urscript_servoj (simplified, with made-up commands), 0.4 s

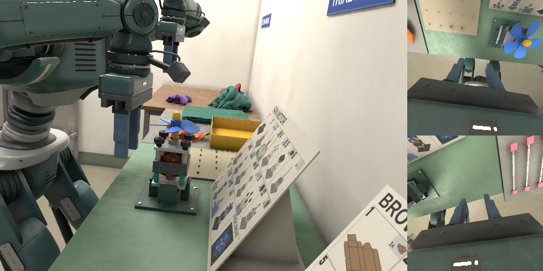R joints 101 80 -88 129 -80 99 -132, 330 -320 232, 1 0 -100, 1 -100 0, 40. L joints 109 43 -74 130 -61 102 -89, 284 134 323, 0 -1 -100, -1 -100 1, 50. Torso joints 380. Base. Camera 520 -864 421, -12 96 -27, 98 15 11
right: servoj([1.7704, 1.4031, -1.5399, 2.2463, -1.4037, 1.7197, -2.2970])
right: rq_move(163)
left: servoj([1.8991, 0.7500, -1.2931, 2.2612, -1.0573, 1.7797, -1.5453])
left: rq_move(140)
set_torso([0.380])
set_base([0.000, 0.000, 0.0000])

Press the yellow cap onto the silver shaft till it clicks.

right: servoj([1.7702, 1.4029, -1.5402, 2.2469, -1.4047, 1.7198, -2.2963])
left: servoj([1.8806, 0.8165, -1.2821, 2.3126, -1.0543, 1.7899, -1.5685])
